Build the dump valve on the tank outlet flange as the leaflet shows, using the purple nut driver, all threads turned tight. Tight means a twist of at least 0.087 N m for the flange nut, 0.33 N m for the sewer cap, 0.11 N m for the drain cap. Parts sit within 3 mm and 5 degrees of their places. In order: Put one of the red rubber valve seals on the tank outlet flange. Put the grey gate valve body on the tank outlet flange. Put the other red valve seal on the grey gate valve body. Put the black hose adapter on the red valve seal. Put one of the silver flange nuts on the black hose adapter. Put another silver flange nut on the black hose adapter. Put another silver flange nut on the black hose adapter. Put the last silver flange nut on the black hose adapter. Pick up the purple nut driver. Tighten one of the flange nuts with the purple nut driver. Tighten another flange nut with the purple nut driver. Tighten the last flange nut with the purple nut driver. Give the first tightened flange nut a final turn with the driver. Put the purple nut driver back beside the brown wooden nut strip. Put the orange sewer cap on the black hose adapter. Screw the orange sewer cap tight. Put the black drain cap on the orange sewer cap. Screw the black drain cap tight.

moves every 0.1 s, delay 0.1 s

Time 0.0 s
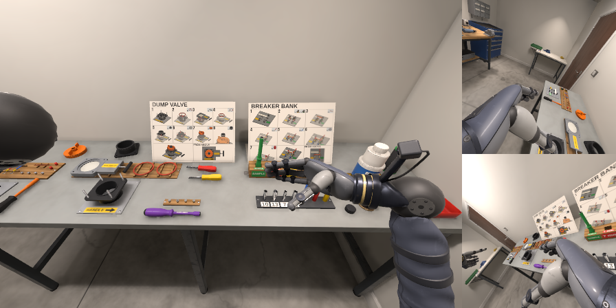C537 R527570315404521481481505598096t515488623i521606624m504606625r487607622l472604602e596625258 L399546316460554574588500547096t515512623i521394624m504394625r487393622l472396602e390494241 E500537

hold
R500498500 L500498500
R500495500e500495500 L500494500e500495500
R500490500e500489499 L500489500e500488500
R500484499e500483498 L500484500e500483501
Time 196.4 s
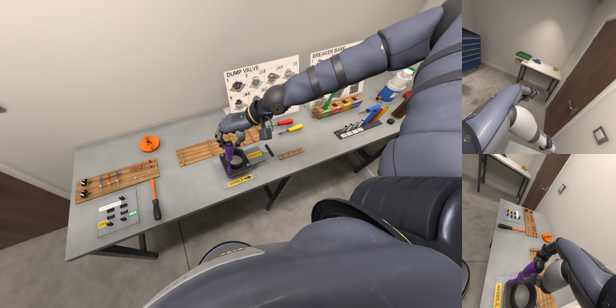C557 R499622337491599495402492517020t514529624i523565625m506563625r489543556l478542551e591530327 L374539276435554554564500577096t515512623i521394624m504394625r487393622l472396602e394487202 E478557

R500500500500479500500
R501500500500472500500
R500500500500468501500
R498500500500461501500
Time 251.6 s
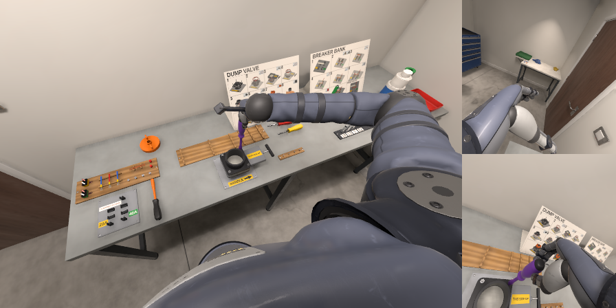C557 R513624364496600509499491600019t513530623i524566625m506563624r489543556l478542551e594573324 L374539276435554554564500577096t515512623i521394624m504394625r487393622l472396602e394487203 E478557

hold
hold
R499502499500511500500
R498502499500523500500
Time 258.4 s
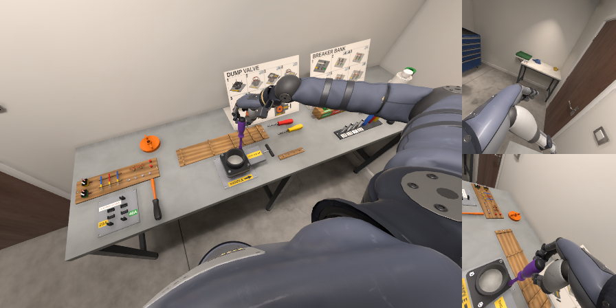C557 R512624365490599502419491558019t512531623i525566626m505563624r489543556l478542551e608564316 L374539276435554554564500577096t515512623i521394624m504394625r487393622l472396602e394487203 E478557

R500506498500518500500
R501506499500508500500
hold
hold
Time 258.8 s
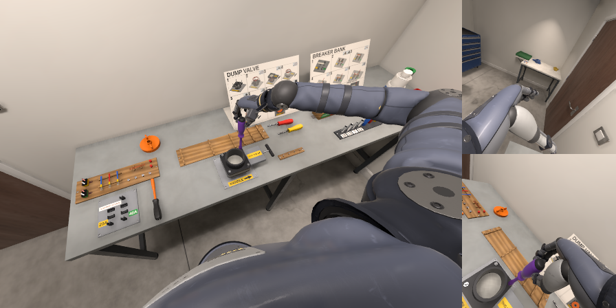C557 R513624365491600504434491575019t513531623i525567626m505563624r489543556l478542551e607566316 L374539276435554554564500577096t515512623i521394624m504394625r487393622l472396602e394487203 E478557

R501507499499511499500e496502503
R501507498499523499500
R500506498499528500500
R498502499501527501500
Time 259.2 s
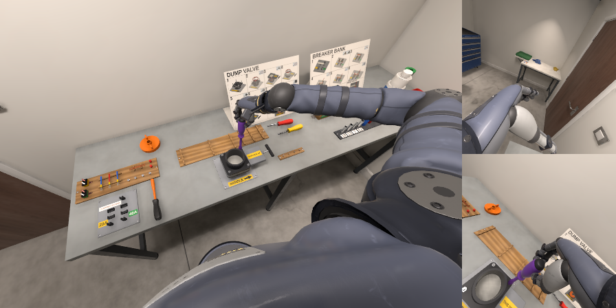C557 R513625365493600505447492584019t514531623i525567626m505563624r489543556l478542551e606567317 L374539276435554554564500577096t515512623i521394624m504394625r487393622l472396602e394487203 E478557

R499502499501518500500
hold
hold
hold
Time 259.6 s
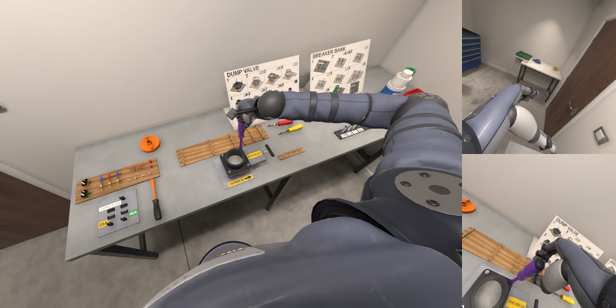C557 R513625365494600507470491595019t513531623i525566626m505563624r489543556l478542551e602571319 L374539276435554554564500577096t515512623i521394624m504394625r487393622l472396602e395487203 E478557

R500502499500512500500
R499502499500523501500
R498502498500528501500i496483494e476512513
R498502499500527500500
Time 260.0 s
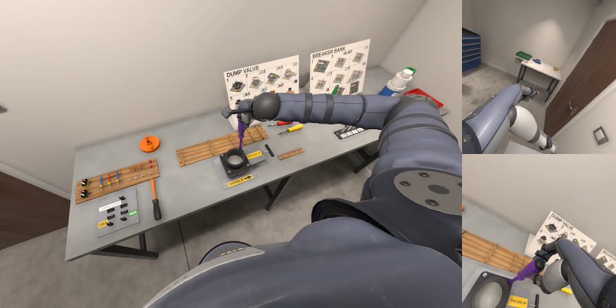C557 R513625364495600508486491599019t513531623i525566626m505563624r489543556l478542551e599573321 L374539276435554554564500577096t515512623i521394624m504394625r487393622l472396602e394487203 E478557

R499502499500517499500
R499502499500507500500
hold
hold
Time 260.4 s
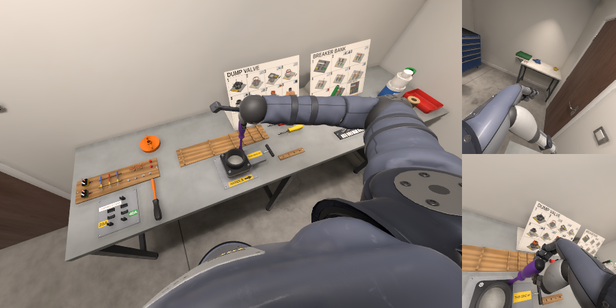C557 R513625364497600509511491599019t512531623i524566625m505563624r489543556l478542551e592576324 L374539276435554554564500577096t515512623i521394624m504394625r487393622l472396602e395487203 E478557

R500502500500512500500
R499502500500523500500
R497502499500528500500
R497502499500527500500
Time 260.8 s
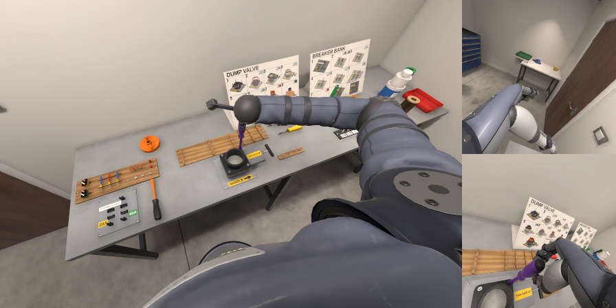C557 R513625364499600509527491596019t512531623i524566625m505563624r489543556l478542551e587579326 L374539276435554554564500577096t515512623i521394624m504394625r487393622l472396602e394487203 E478557

R499502500500517500500e481505506
R500502500500507500500
hold
hold
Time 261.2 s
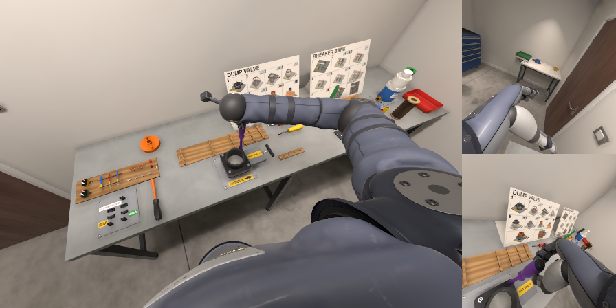C557 R513625364501600509550491586019t512531623i524566625m505563624r489543556l478542551e580582329 L374539276435554554564500577096t515512623i521394624m504394625r487393622l472396602e395487203 E478557

R500500501500496501500
R499497501500491500500
R500495501500489500500
R500493500501487501500
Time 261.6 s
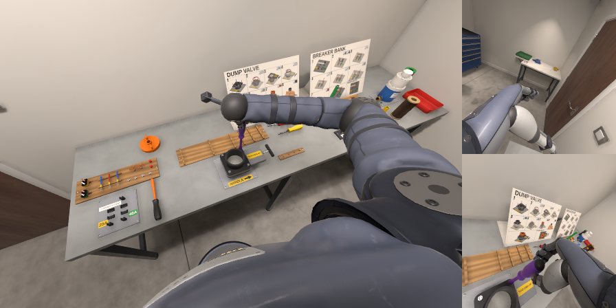C557 R513625364501600509545492589019t513530623i524566625m505562624r489543556l478542551e581581328 L374539276435554554564500577096t515512623i521394624m504394625r487393622l472396602e394487202 E478557

R501494500501472501500
R502497500500455501500
R503498501500446500500e551473476
R502499501500446501500t503525491i498483495m501491496
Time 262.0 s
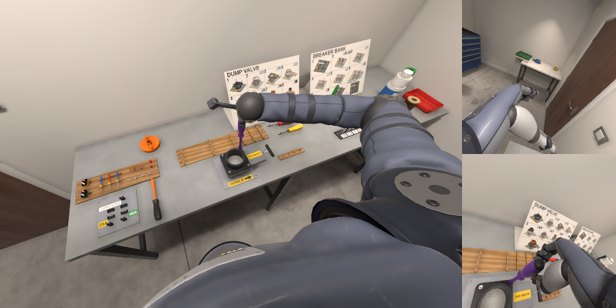C557 R513623364497600508506492599019t515530623i523567625m505562624r489543556l478542551e593576324 L374539276435554554564500577096t515512623i521394624m504394625r487393622l472396602e395487202 E478557

R501499501500452501500
R500499502500458501500e519478489
R499499502500461501500
R499498502500465502500t502525491
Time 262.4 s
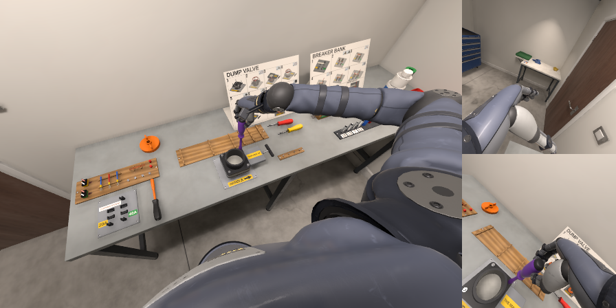C557 R513623364493600504440493579019t515530624i525566626m506562624r489543556l478542551e606566316 L374539276435554554564500577096t515512623i521394624m504394625r487393622l472396602e394487202 E478557

R499498501500468502500
R500499502500469501500
R500500502500467500500
R499499502500465500500
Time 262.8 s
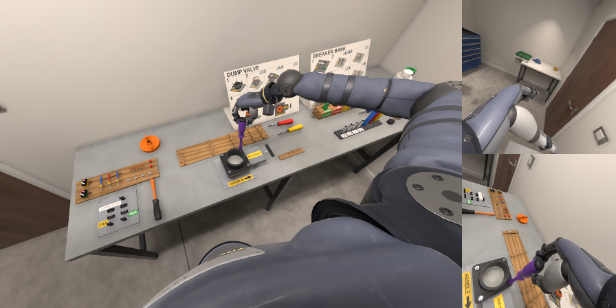C557 R513623365491600500412492547019t514530623i525566626m506562625r489543556l478542551e607562317 L374539276435554554564500577096t515512623i521394624m504394625r487393622l472396602e394487202 E478557

R497499501500463501500e481517512
R497499500500458501500
R498500499499452500500
R498502500500461500500
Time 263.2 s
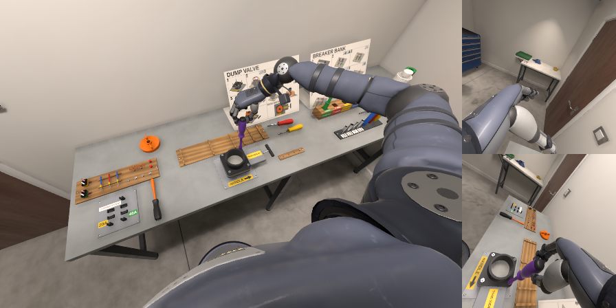C557 R512623365492600495401492488019t514530623i525566625m506562625r489543556l478542551e599568322 L374539276435554554564500577096t515512623i521394624m504394625r487393622l472396602e394487202 E478557

R499507501500480500500
R500508500
hold
hold
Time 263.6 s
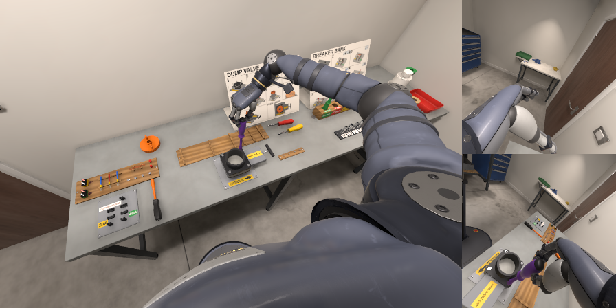C557 R512624365493600492412491454019t514530623i525566626m506562625r489543556l478542551e589571328 L374539276435554554564500577096t515512623i521394624m504394625r487393622l472396602e395487202 E478557

R502507501t502525491i497484495
hold
R501507501500508499500
R502507500500519499500
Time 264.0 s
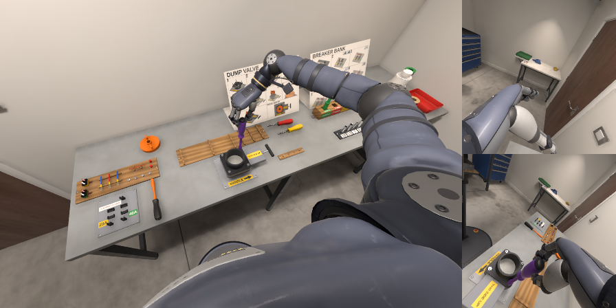C557 R511624365493600493412491454019t513530623i525566625m506563624r489543556l478542551e589571328 L374539276435554554564500577096t515512623i521394624m504394625r487393622l472396602e394487203 E478557

R503507499500526499500
R504507499500529499500
R503507499500522500500t506524491m499488495
R502507500499511500500
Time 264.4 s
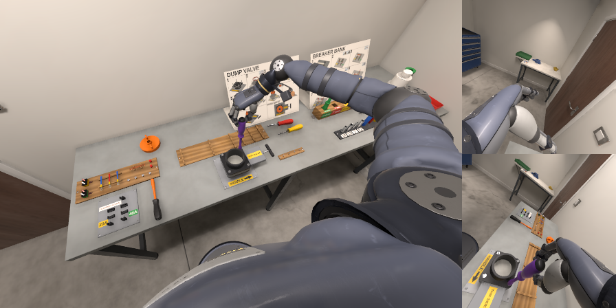C557 R512624366492600495403491479019t510531623i525566625m507564625r489543556l478542551e597570323 L374539276435554554564500577096t515512623i521394624m504394625r487393622l472396602e394487203 E478557

hold
Rt507524491
hold
R502507500500508499500
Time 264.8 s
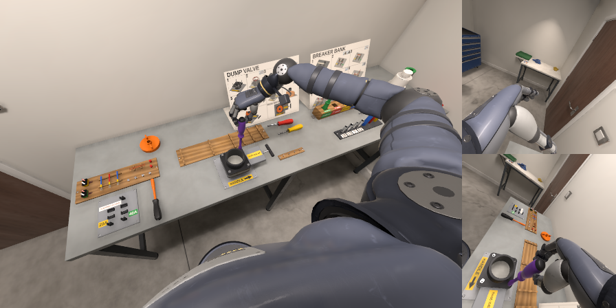C557 R512624366491599495401490494018t510531623i525566625m506563625r489543556l478542551e599570322 L374539276435554554564500577096t515512623i521394624m504394625r487393622l472396602e394487203 E478557

R503506499500520499500
R503506499500521499500t508524491
R502506499e507494496
hold
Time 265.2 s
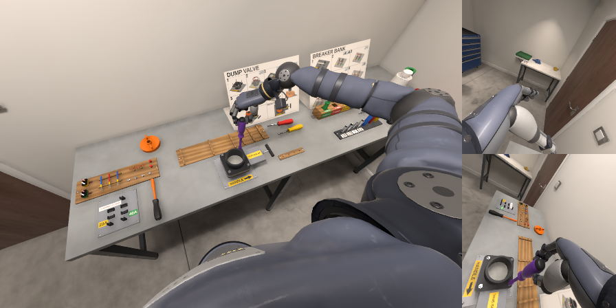C557 R512624366490600498401491514019t511531623i525566625m506563625r489543556l478542551e603568319 L374539276435554554564500577096t515512623i521394624m504394625r487393622l472396602e394487203 E478557

hold
R501506500499503499500
R502506499499513499500
R503507499500523499500
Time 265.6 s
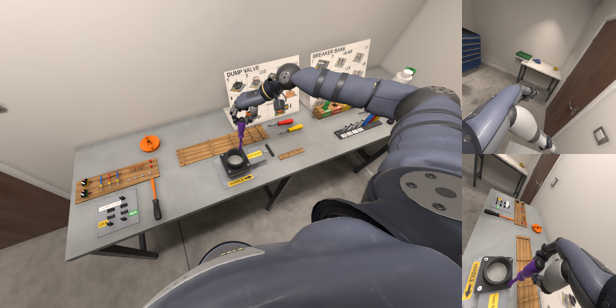C557 R512624365490600498402491516019t513531623i525566626m506563624r489543556l478542551e604567319 L374539276435554554564500577096t515512623i521394624m504394625r487393622l472396602e395487203 E478557

R503507498500527499500
R502506497500526500500
R501506499500517500500
R501506500499507500500
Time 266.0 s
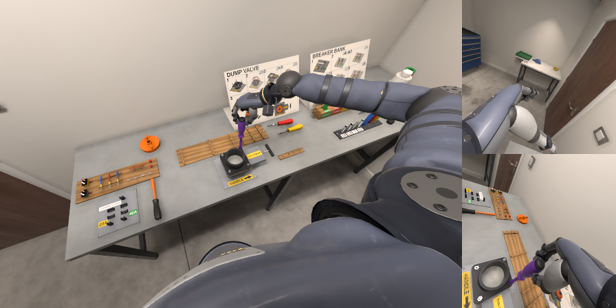C557 R512624366491600501414491550019t513531623i525566626m506563624r489543556l478542551e607565317 L374539276435554554564500577096t515512623i521394624m504394625r487393622l472396602e394487203 E478557

hold
hold
R501506498500512499500
R501507497500524499500
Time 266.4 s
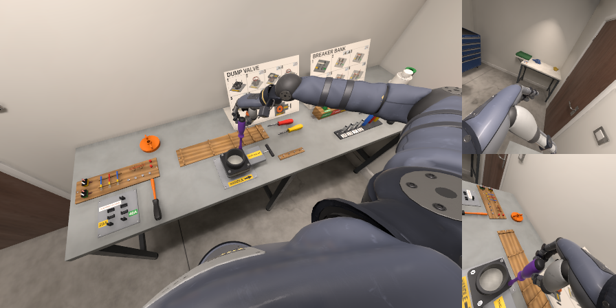C557 R512624365490600501417491555019t513531623i525566626m506563624r489543556l478542551e608565316 L374539276435554554564500577096t515512623i521394624m504394625r487393622l472396602e394487203 E478557

R501507498499529500500
R501506499499527500500
R500506499500517500500
R499502500501507500500
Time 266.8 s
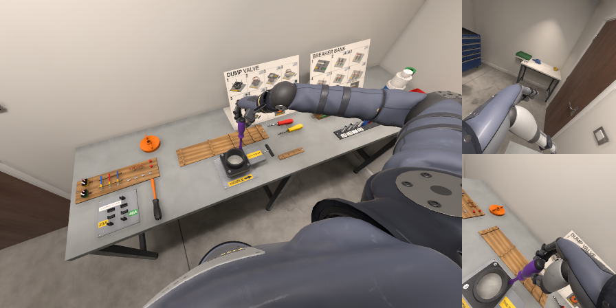C557 R513625365492600504442492581019t514530623i525566626m506563624r489543556l478542551e607568316 L374539276435554554564500577096t515512623i521394624m504394625r487393622l472396602e394487203 E478557

hold
hold
R500502498499511500500
R499502499499523500500
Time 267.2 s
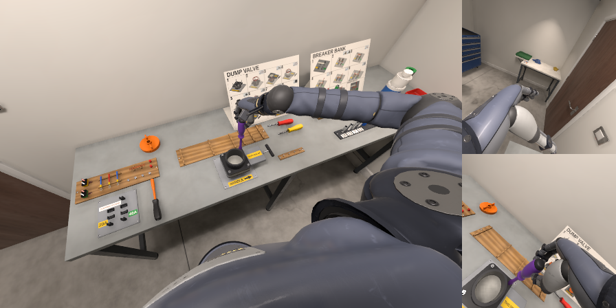C557 R513625365492600505447491584019t513530623i525566626m506563624r489543556l478542551e606569316 L374539276435554554564500577096t515512623i521394624m504394625r487393622l472396602e394487203 E478557

R499502499500528500500
R499502499501527500500e482511511
R499502498500518500500
R499502499500507500500
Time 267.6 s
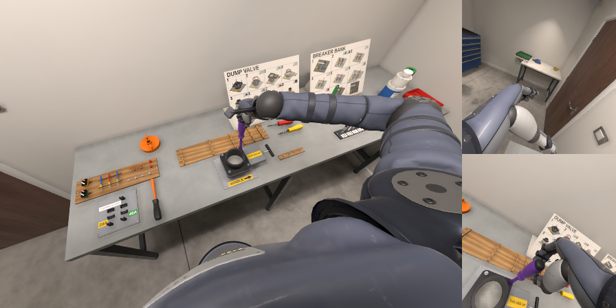C557 R513625365494600507479492597019t512531623i525566626m506563625r489543556l478542551e600573320 L374539276435554554564500577096t515512623i521394624m504394625r487393622l472396602e394487203 E478557

hold
hold
R500502499500513500500
R499502499500523500500i496483494
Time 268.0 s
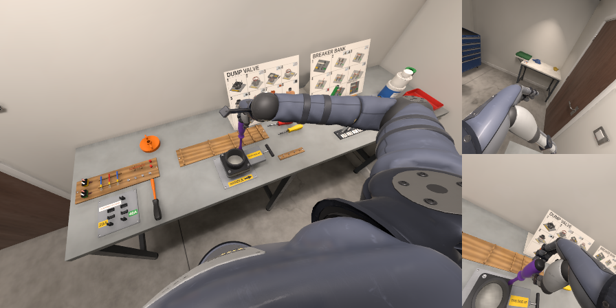C557 R513625365495600508485491599019t512531623i525566626m506563625r489543556l478542551e599574321 L374539276435554554564500577096t515512623i521394624m504394625r487393622l472396602e394487203 E478557

R498502499500518500500
hold
R500502499500502500500
hold
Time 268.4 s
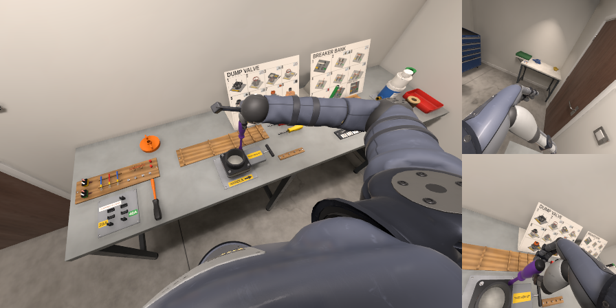C557 R513625364497600509507491599019t510530623i524566625m506563625r489543556l478542551e594577323 L374539276435554554564500577096t515512623i521394624m504394625r487393622l472396602e395487203 E478557

R500502500500502501500t509525491
R499502500500513501500
R498502499500522500500
R498502499500518500500
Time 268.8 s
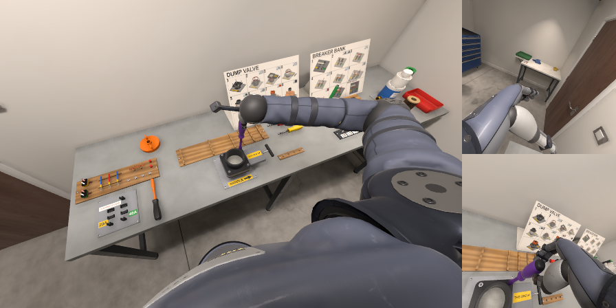C557 R512625364497600509515492599019t511530623i524566625m506563625r489543556l478542551e590579324 L374539276435554554564500577096t515512623i521394624m504394625r487393622l472396602e394487203 E478557

hold
hold
hold
R500502500500513500500t511525491e486504505
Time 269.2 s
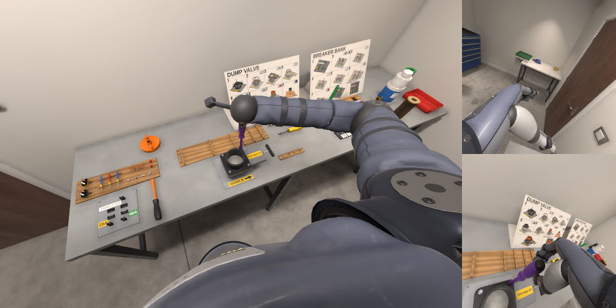C557 R513625364499600509530491595019t510530623i524566625m506563625r489543556l478542551e587581326 L374539276435554554564500577096t515512623i521394624m504394625r487393622l472396602e395487203 E478557

R498502500500523500500
R497502500500518500500
R498502500500508500500
hold
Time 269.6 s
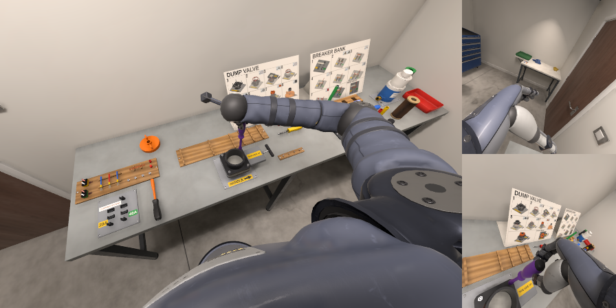C557 R512625364501600509549492587019t511530623i524566625m506563625r489543556l478542551e580584328 L374539276435554554564500577096t515512623i521394624m504394625r487393622l472396602e394487203 E478557

hold
R500502500500511500500e489501504
R498502500500521500500e479483515
R497502500500519500500e483473517
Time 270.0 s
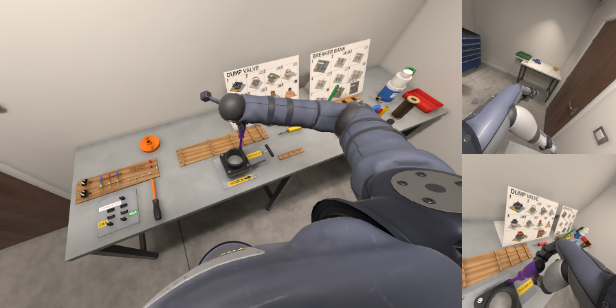C557 R512625364501600509552492585019t511530623i524566625m506563624r489543556l478542551e577584329 L374539276435554554564500577096t515512623i521394624m504394625r487393622l472396602e394487203 E478557

R499502501500510500500
hold
hold
R501502500500502501500e497494503
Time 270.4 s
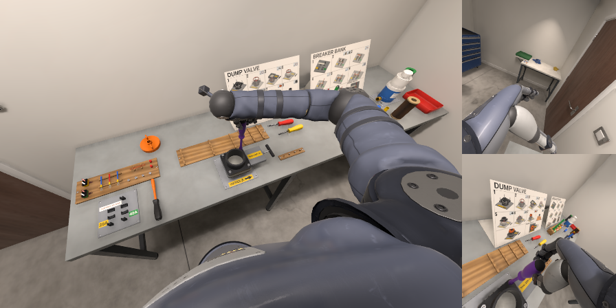C557 R513625364503600509569491572019t511530623i524566625m506563624r489543556l478542551e574577333 L374539276435554554564500577096t515512623i521394624m504394625r487393622l472396602e395487203 E478557

R499502500500513500500e487478511
R497502501500522500500e477467515
R497502501500518500500
Rt512525491
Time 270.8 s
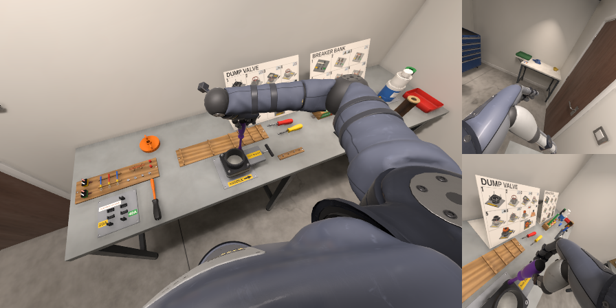C557 R512625364504600508579492560019t511530623i524566625m506563624r489543556l478542551e568569337 L374539276435554554564500577096t515512623i521394624m504394625r487393622l472396602e394487203 E478557

hold
hold
hold
hold
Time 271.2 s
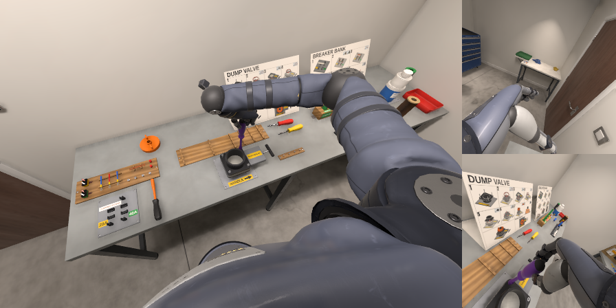C557 R512625364505600508583492555019t512530623i524566625m506563624r489543556l478542551e567568337 L374539276435554554564500577096t515512623i521394624m504394625r487393622l472396602e394487203 E478557

R498502501500510500500e490489504
R498502501500518500500e484483506
R499501501500514500500
R500501500500506500500
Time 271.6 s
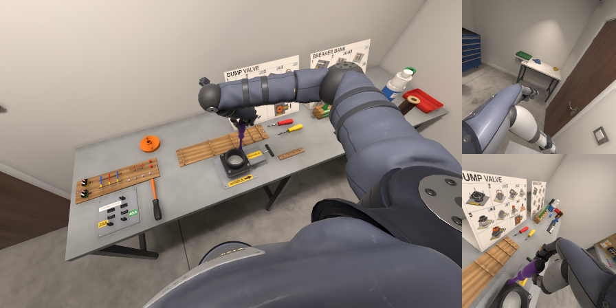C557 R512625364506600507588492547019t512530623i524566625m506563624r489543556l478542551e563564339 L374539276435554554564500577096t515512623i521394624m504394625r487393622l472396602e394487203 E478557

hold
hold
R500499500500496501500e502491501
R500497500500492500500e505487501
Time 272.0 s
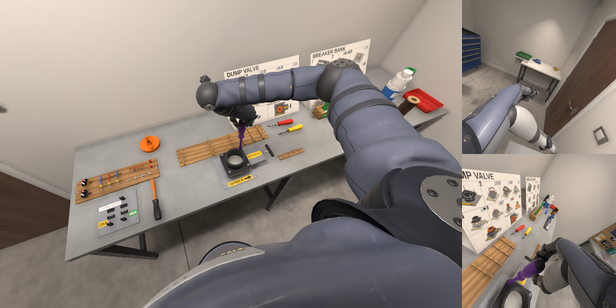C557 R512625364506600507591491540019t511530623i524566625m506563624r489543556l478542551e562564339 L374539276435554554564500577096t515512623i521394624m504394625r487393622l472396602e394487203 E478557

R500495501500490500500
R500492500501487500500
R501492500501473501500
R502493500501458501500e534481494
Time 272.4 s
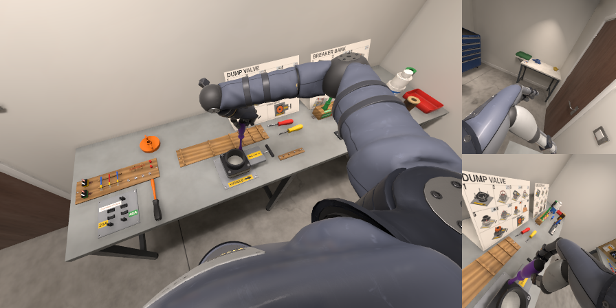C558 R512625363505600507584492554019t515529624i523566625m506561624r489543556l478542551e565560338 L374539276435554554564500577096t515512623i521394624m504394625r487393622l472396602e394487202 E478557

R502494499500451500500t504527490i498483495m500493497
R503498498500449500500
R502500500500448501500t499527490e552489478
R502501502500448501500t498526490m500494497
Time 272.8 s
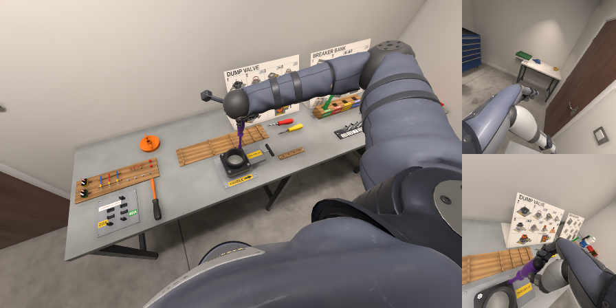C557 R512622364499600509532492594019t520530624i523567626m506560624r489543556l478542551e582553335 L374538276435554554564500577096t515512623i521394624m504394625r487393622l472396602e395487203 E478557

R501501502500448500500t498524491m500494497
R501501501500450500500e537492474
R501500500500457501500t500523492i498483495
R500499500499465501500
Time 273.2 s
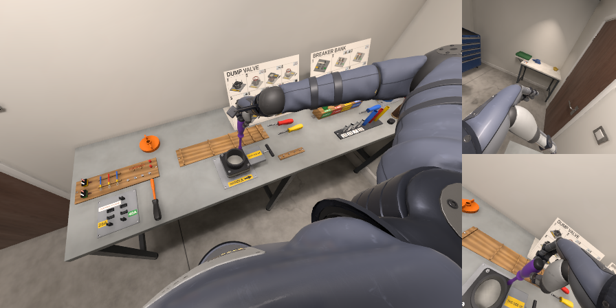C557 R512623364494600506458492591019t516530624i524567626m506561624r489543556l478542551e600550323 L374539276435554554564500577096t515512623i521394624m504394625r487393622l472396602e394487202 E478557

R500500501499469501500
R499500502499472501500t502523492i498485495m500493497
R500500502500477501500t502522492m500494497e494484503
R500500502500480501500i497486495e495491503
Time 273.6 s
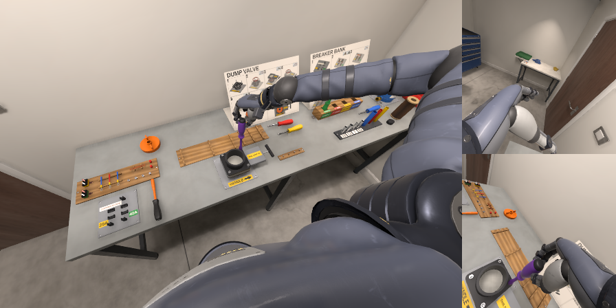C557 R513624364492600502421492561019t514530624i525566626m506562624r489543556l478542551e604545321 L374539276435554554564500577096t515512623i521394624m504394625r487393622l472396602e394487203 E478557

R500499501500480500500e498506502
R499499500500480500500
R500500500500477500500t504525491i497484495m500491497e500524502
R500500501500470500500e496532504 Le500500500
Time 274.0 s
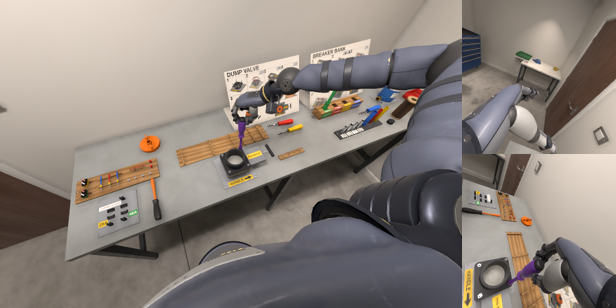C557 R512623365491600499407492536019t513530624i524566626m506562624r489543556l478542551e602545322 L374539276435554554564500577096t515512623i521394624m504394625r487393622l472396602e394487203 E478557

R500500501500464500500e488533508
R498499501500459501500 Le499500501
R497500500500453501500
R497502500500462500500
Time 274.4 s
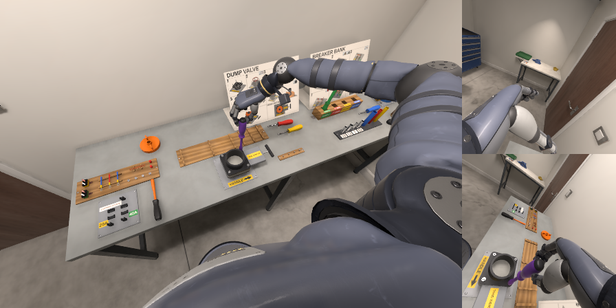C557 R512624365493600495401492486019t513530624i524566626m506562624r489543556l478542551e597558325 L374539276435554554564500577096t515512623i521394624m504394625r487393622l472396602e394487203 E478557

R498507500500482500500e480504511
R500508500
hold
R503507499500500499500
